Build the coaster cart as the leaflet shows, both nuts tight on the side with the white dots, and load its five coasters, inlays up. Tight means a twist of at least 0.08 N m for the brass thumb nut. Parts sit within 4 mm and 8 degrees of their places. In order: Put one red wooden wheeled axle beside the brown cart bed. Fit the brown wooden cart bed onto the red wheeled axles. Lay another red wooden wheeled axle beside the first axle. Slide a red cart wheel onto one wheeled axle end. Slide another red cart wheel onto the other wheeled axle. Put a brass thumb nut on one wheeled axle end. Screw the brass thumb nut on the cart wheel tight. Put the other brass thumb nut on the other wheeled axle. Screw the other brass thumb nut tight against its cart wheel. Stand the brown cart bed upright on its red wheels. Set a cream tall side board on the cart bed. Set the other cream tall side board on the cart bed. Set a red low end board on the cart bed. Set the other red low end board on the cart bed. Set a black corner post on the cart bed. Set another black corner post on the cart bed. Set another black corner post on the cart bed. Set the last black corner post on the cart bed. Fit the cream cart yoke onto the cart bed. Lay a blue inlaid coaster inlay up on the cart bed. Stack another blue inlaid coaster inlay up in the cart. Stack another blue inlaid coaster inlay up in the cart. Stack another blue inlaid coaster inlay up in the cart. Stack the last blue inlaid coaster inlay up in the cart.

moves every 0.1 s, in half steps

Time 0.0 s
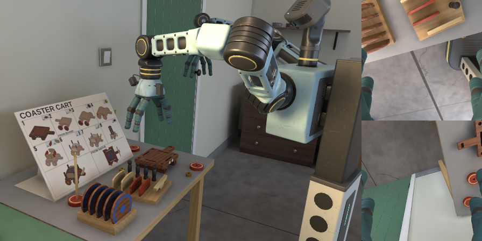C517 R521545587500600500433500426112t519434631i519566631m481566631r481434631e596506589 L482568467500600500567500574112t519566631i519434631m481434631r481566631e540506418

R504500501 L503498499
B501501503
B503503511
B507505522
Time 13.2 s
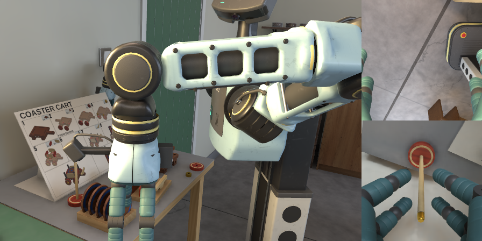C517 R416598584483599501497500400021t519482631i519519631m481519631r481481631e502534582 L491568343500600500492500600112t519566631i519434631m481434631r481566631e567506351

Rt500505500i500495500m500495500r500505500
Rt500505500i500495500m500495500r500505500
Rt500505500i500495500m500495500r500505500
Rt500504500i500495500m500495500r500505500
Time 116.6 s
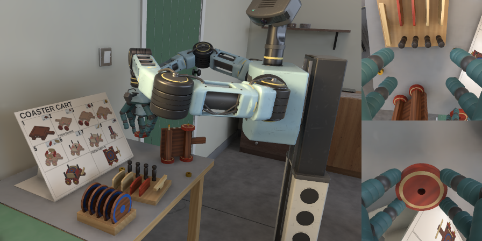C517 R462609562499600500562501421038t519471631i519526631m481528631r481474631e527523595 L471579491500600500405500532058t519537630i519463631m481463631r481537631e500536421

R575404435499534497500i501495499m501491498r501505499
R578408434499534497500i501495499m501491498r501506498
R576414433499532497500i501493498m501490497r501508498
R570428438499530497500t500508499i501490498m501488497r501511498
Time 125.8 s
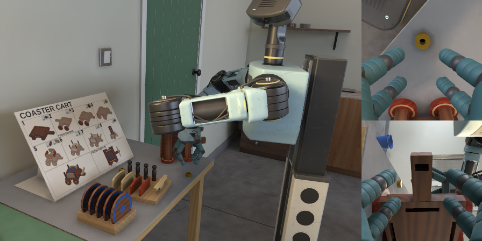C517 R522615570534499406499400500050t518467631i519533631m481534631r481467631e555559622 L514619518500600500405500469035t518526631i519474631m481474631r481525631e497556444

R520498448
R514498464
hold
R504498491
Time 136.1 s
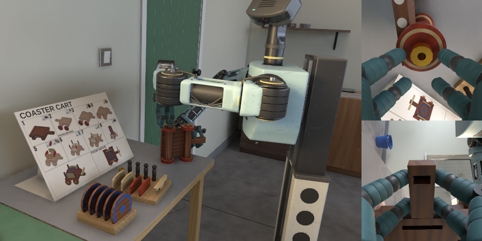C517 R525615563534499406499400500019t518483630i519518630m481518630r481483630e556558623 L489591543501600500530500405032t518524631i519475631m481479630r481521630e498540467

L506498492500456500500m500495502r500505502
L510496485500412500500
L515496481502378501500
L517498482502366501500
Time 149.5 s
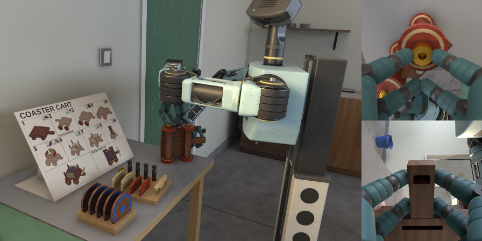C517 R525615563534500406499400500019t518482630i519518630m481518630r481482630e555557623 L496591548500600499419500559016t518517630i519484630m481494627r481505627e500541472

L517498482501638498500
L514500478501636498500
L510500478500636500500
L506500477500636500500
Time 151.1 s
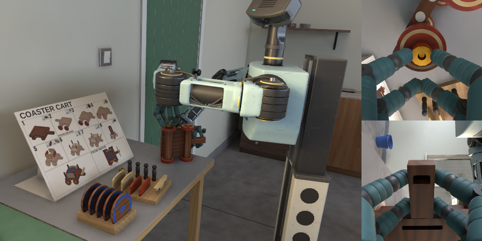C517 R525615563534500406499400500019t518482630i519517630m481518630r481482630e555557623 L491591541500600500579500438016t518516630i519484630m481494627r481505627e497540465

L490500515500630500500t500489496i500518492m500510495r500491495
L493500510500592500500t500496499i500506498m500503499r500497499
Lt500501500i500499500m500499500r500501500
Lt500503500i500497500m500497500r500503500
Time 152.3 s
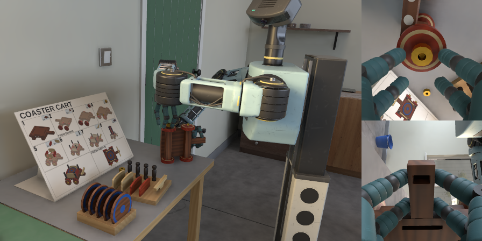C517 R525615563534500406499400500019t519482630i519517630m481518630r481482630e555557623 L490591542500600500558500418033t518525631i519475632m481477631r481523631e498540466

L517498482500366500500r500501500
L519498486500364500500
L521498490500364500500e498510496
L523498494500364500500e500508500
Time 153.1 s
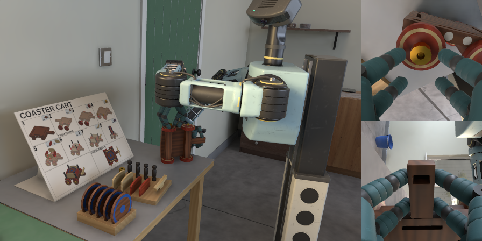C517 R525615563534500406499400500019t519482630i519517630m481518630r481482630e555557623 L496591541500600500578500563033t518525631i519475632m481475631r481524631e497541465

L516498513500364500500
L513500516502364501500
L509500518502364501500
L504500519500364500500
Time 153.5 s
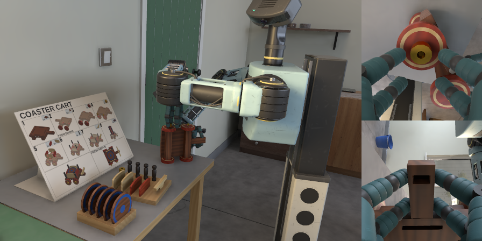C517 R525615563534500406499400500019t519482630i519517630m481518630r481482630e555557623 L498591544500600500507500600033t518525631i519475632m481475631r481524631e498541467

L499498519500364500500
L495498518500364500500
L492498516500364500500
L487498513500364500500
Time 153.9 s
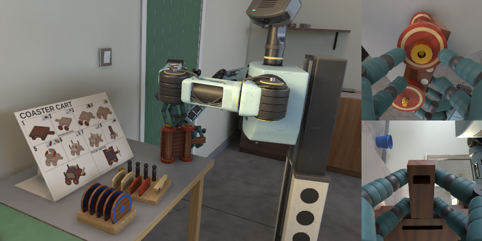C517 R525615563534500406499400500019t519482630i519517630m481518630r481482630e555557623 L497591548501600500440501580033t518525631i519475632m481475631r481524631e500540471

L483500511499362502500
L481500507501362503500
L482498502501364503500e503506507
L481498497502364501500
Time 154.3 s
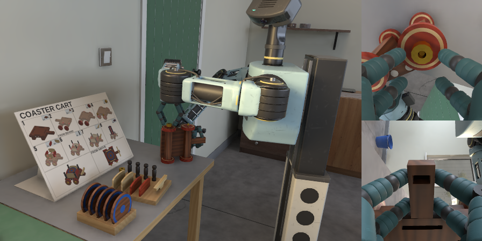C517 R525615563534500406499400500019t519482630i519517630m481518630r481482630e555557623 L493591549500600500400500500033t518525631i519475632m481475631r481524631e500540473

L481498492500364500500
L482500488500364500500
L483498486500364500500
L488498482500364500500
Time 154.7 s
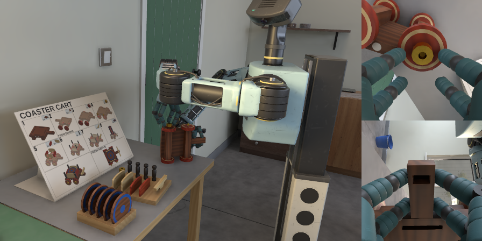C517 R525615563534500406499400500019t519482630i519517630m481518630r481482630e555557623 L490591548500600500432500427033t518525631i519475632m481475631r481524631e500541472

L491498482502370501500
L496500485500408500500
L498500489500452500500
hold
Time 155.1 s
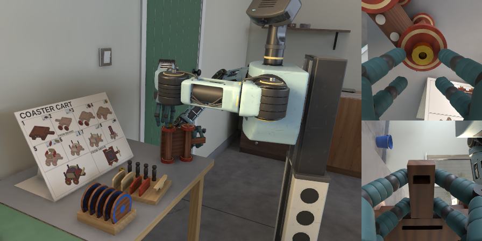C517 R525615562534500406499400500019t519482630i519517630m481518630r481482630e555557623 L489591546500600500476500403033t518525631i519475632m481475631r481524631e499541470

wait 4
L501498498
Lt501493500i500506500m500506500r500494500
Lt501489500m500511500r500489500
Lt500494500i500506500r500490500
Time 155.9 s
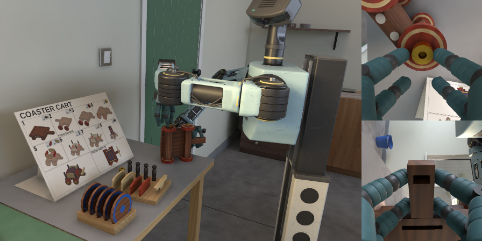C517 R525615563534500406499400500019t519482630i519517630m481518630r481482630e555557623 L489591546500600500476500403022t519518632i519480632m481482631r481518631e499541470

Lt500499500i500506500m500505500r500495500
Lt500498499i500502499m500501500r500499500
Lt500491497i500510497m500508497r500492497
Lt500484494i500518492m500517492r500483492
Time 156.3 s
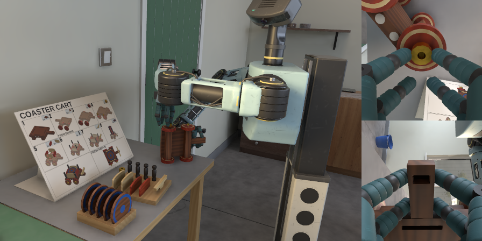C517 R525615563534500406499400500019t519482630i519517630m481518630r481482630e555557623 L489591546500600500476500403018t519516631i519482631m481488630r481512630e499541470

Lt500482493i500524489m500522489r500478489
L503498499500508500500m500516492r500484492
L507500504500546500500i500525488
L509500511500588500500i500524489r500488494
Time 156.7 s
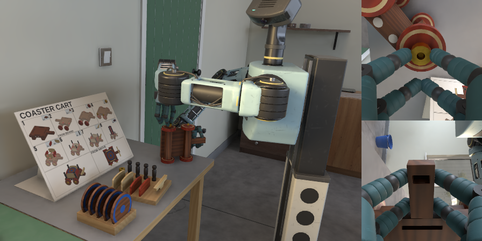C517 R525615563534500406499400500019t519482630i519517630m481517630r481482630e555557623 L489591546500600500468500405016t519515631i519483631m481494627r481505627e499541470

L514500514502620501500m500512494
Rt499524490 L517500514502632501500
L521500509500638500500t500485494i500523490m500511494r500489494
L523500506500638500500i500522490
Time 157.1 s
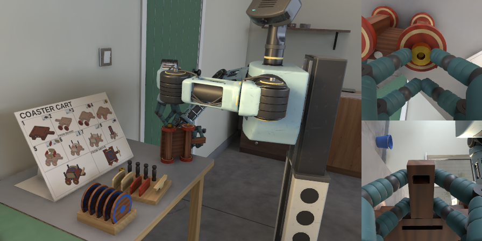C517 R525615563534500406499400500019t518482630i519517630m481518630r481482630e555557623 L491591549500600500408500461016t519515631i519483631m481494627r481505627e500541473

L525500502500638500500m500511495r500490495
L526500498500636500500
L524500492500636500500
L522500488500636500500
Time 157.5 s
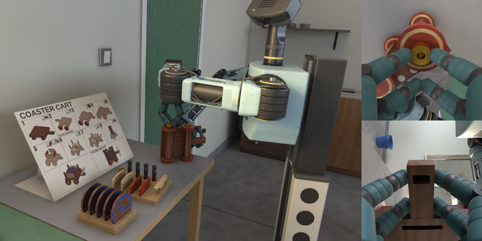C517 R525615563534500406499400500019t518482630i519517630m481518630r481482630e555557623 L495591549500600500405500532016t519515631i519483631m481494628r481506627e500540473

L520500484500636500500
L518500481500636500500
L514500478500636500500t500486495i500521491m500509495r500490495
L508500477500636500500
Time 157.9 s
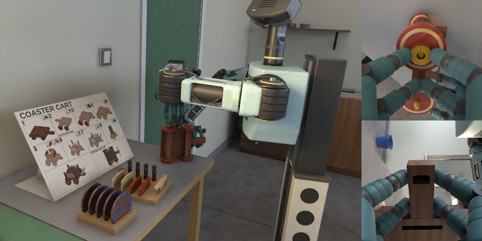C517 R525615563534500406499400500019t518482630i519517630m481518630r481482630e555557623 L498591546499600500468500595016t519515631i519483631m481494628r481506627e499540470

L504500476498636499500
L499500476498636499500r500491496
L497500476500638500500t500487495i500520492m500509496
L493500478500638500500m500508496r500492496
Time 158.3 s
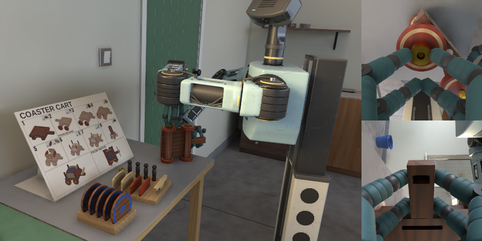C517 R525615563534500406499400500019t518482630i519517630m481517630r481482630e555557623 L497591543499600500547500588016t519515631i519483631m481494628r481506628e498540466

L489500481500636500500
L485500483498636499500
L482500488498636499500
L481500492500636500500
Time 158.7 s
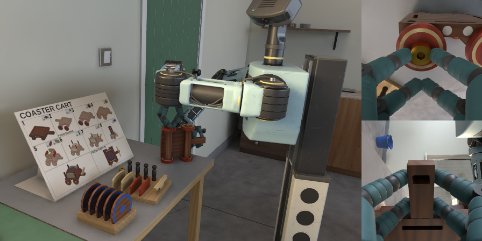C517 R525615562534500406499400500019t518482630i519517630m481517630r481482630e555557623 L495591540500600500593500536017t519515631i519482631m481494628r481506628e497540464

L481500497500636500500
L480500501500638500500
L482500505500638500500t500488495i500519492r500493496
L483500508500638500500
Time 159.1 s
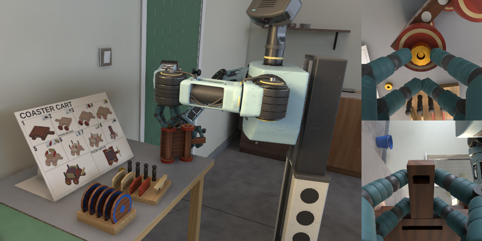C517 R525615563534500406499400500019t518482630i519517630m481517630r481482630e555557623 L491591541500600500585500447017t519515631i519482631m481494628r481506628e497540464

L487500513500636500500
L488500514500630500500t500491497i500515494m500506497r500494497
L495500511500592500500t500497499i500505498m500502499r500498499
Lt500501500i500499500m500499500r500501500
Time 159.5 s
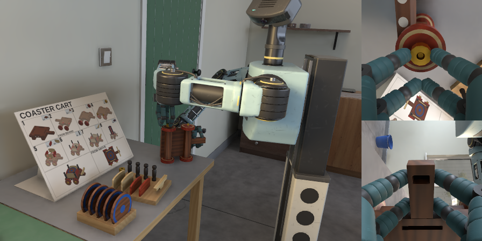C517 R525615563534500406499400500019t518482630i519517630m481517630r481482630e555557623 L489591543500600500536500407017t519516631i519482631m481494628r481506628e498540467

Rt500524489i500462475m500462475 Lt500503500i500497500m500497500r500503500
Lt500505500i500495500m500495500r500505500
Lt500509500i500491500m500487502r500513502
Li500495500m500486503r500514503
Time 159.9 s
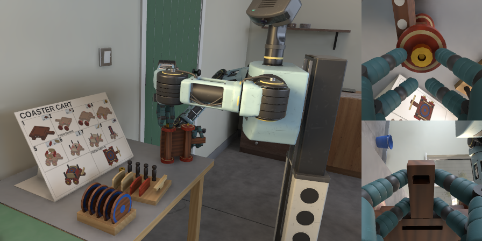C517 R525615563534500406499400500019t518482630i519517630m481518630r481482630e555557623 L489592543500600500529500404028t519521631i519477631m481488628r481512628e498540467

Lt500503500i500499500
Lm500493502r500507502
Lr500504501
L501498496500494500500m500497500
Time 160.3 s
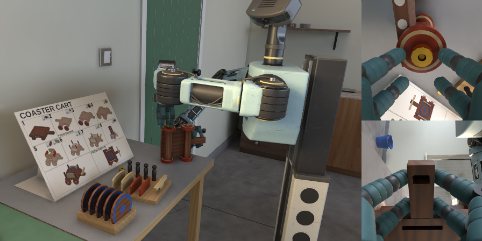C517 R525615563534500406499400500019t518482630i519517630m481518630r481482630e555557623 L489592543500600500530500405033t519525631i519475631m481477631r481523631e498540467

L504496491500456500500
L508496484500412500500m500499500
L515496481500378500500
L517498482500366500500e496508485
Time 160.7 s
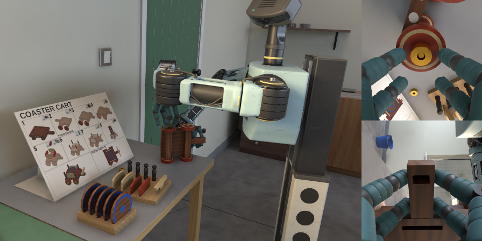C517 R525615562534500406499400500019t518482630i519517630m481518630r481482630e555557623 L490591541500600500573500432033t519524631i519475631m481476631r481524631e498540465

L521498487500364500500
L521500490500364500500
L523500494500364500500
L524500497500364500500
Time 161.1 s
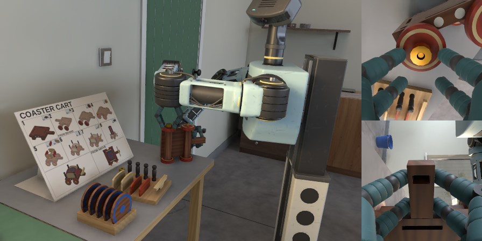C517 R525615563534500406499400500019t518482630i519517630m481518630r481482630e555557623 L494591540500600500600500506033t519524631i519476631m481476631r481524631e497541464

L522498503500364500500
L522498507500364500500
L519498511500364500500
L517500514500364500500
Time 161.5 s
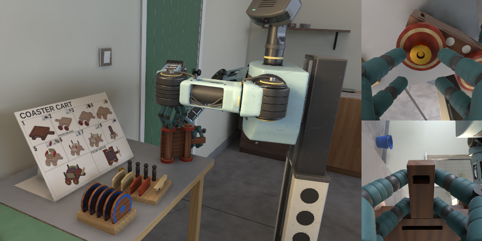C517 R525615563534500406499400500019t518482630i519517630m481518630r481482630e555557623 L497591541500600500571500570033t519524631i519476631m481476631r481524631e498541465

L513500516500362500500
L509500518500362500500
L504498519500364500500
L499498519500364500500
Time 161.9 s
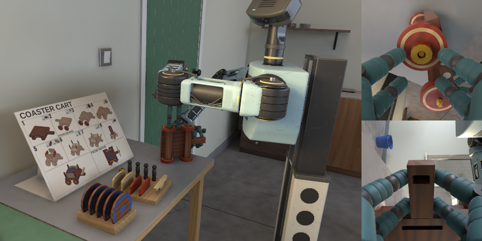C517 R525615563534500406499400500019t518482630i519517630m481518630r481482630e555557623 L498591545500600500487500599033t519524631i519476631m481476631r481524631e499541468

L495498518499364502500
L492500516499364502500
L487500513499364502500
L483498511502364501500
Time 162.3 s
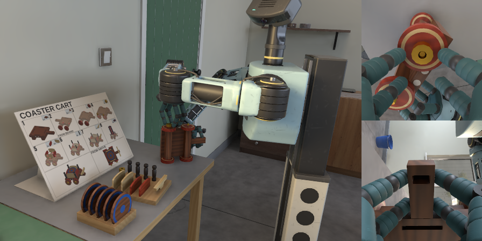C517 R525615563534500406499400500019t518482630i519517630m481518630r481482630e555557623 L496591548500600499425501566033t519524631i519476631m481476631r481524631e500540472

L482498505502364501500e503504509
L482498502502364501500e502508504
L481498497500364500500
L482498495500372500500
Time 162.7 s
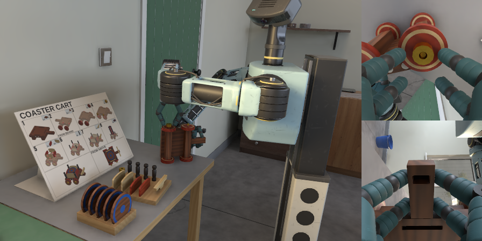C517 R525615563534500406499400500019t518482630i519517630m481518630r481482630e555557623 L493591549500600500400500491033t519524631i519476631m481476631r481524631e500541473

L487498494500408500500
hold
hold
hold
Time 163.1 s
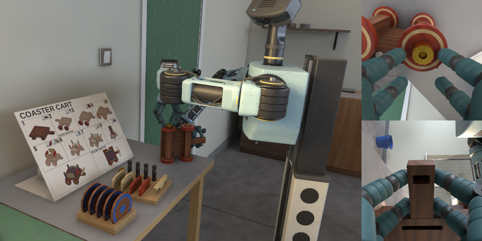C517 R525615563534500406499400500019t518482630i519517630m481518630r481482630e555557623 L491591549501600500412500452033t519524631i519476631m481476631r481524631e500541473

hold
Rt500525488 L501500498
Lt500494500i500506500m500506500r500494500
Lt500497500i500503500m500503500r500498500
Lt500494498i500511497m500511497r500489497
Lt500495500i500505500m500505500r500495500
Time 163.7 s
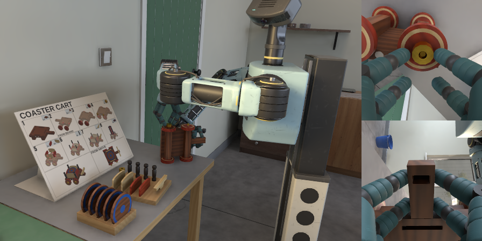C517 R525615563534500406499400500019t518482630i519517630m481518630r481482630e555557623 L491591549501600500412500453021t519519630i519482630m481482630r481518630e500541473

Li500505500m500504500
Lt500502501i500498501m500502501r500498501
Lt500498499i500505498m500504499r500496499
Lt500491496i500514494m500512495r500488495
Lt500485494i500522490m500520490r500480490
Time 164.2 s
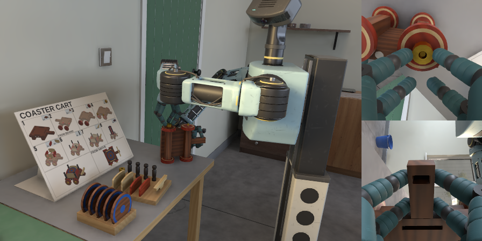C517 R525615563534500406499400500019t518482630i519517630m481518630r481482630e555557623 L491591549501600500412500453018t519518631i519484630m481488630r481512630e500541473

Lt500485494i500523490m500518491r500482491
L502500497500506500500t500485495i500523490
L508500498500542500500t500485494
L516500501500582500500
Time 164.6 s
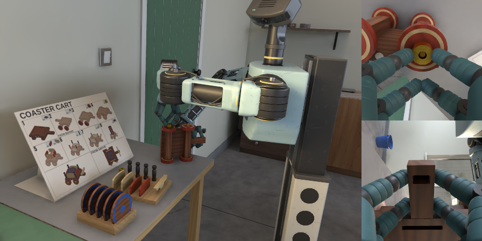C517 R525615563534500406499400500019t518482630i519517630m481518630r481482630e555557623 L491591549501600500409501458016t519517630i519484630m481494627r481506627e500541473

L521500502500614500500
L523500498502626501500
L522500493502628501500
L521500490500628500500
